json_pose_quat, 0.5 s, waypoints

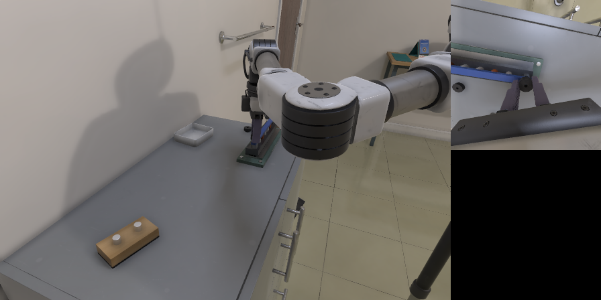R 652 32 76, 0 0 -100, -58 82 0, 25. Base. Camera 322 676 419, 49 -73 -48, -82 -57 3
{"arm": {"position": [0.652, 0.032, 0.076], "rotation": [0.001, 0.302, -0.953, 0.000], "gripper": 0.025}, "base": [0.000, 0.000, 0.000]}

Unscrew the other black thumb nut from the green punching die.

{"arm": {"rotation": [0.000, 0.773, -0.635, 0.000], "gripper": 0.040}}
